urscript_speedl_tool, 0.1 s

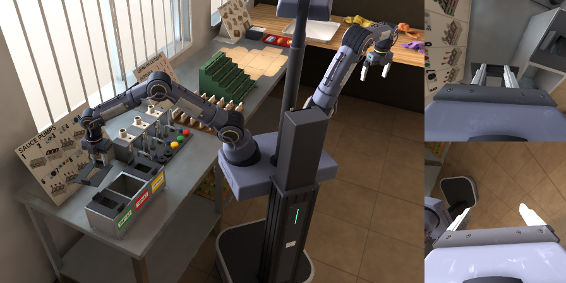R 773 855 1594, 0 100 0, 95 0 30, 110. L -480 1064 1213, 0 100 0, 97 0 -26, 39. Base. Camera 1232, 0 62 79, 100 0 0

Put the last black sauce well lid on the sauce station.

speedl(in_tool([0.000, 0.000, 0.000, 0.00, 0.00, 0.00]), a=5) # right
rq_move(0) # right
speedl(in_tool([-0.018, 0.037, -0.028, -0.01, 0.02, -0.71]), a=5) # left
rq_move(190) # left
set_base([0.000, 0.000, 0.00])
